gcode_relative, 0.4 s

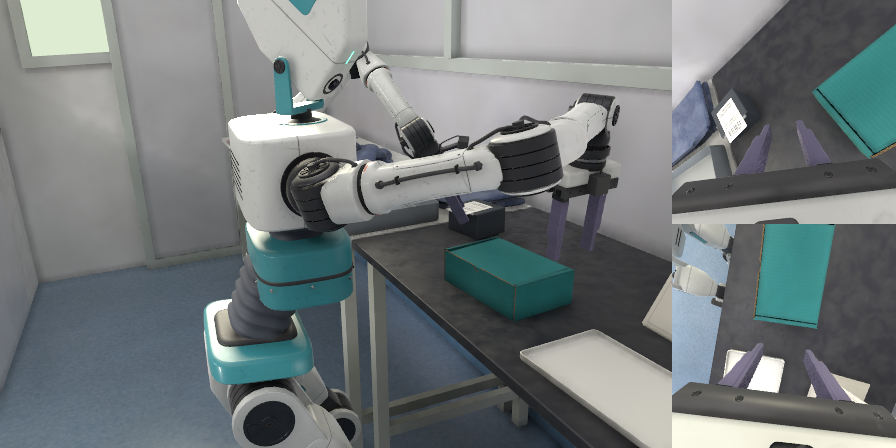R 523 -235 162, -2 11 -99, 99 17 0, 75. L 486 138 130, 52 19 -83, -25 -90 -36, 46. Base. Camera -151 -1085 575, 24 92 -32, 96 -27 -5

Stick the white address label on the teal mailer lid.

T2 G91 G1 X11.4 Y48.0 Z5.1 A7.7 B-2.2 C-14.6 S45.9
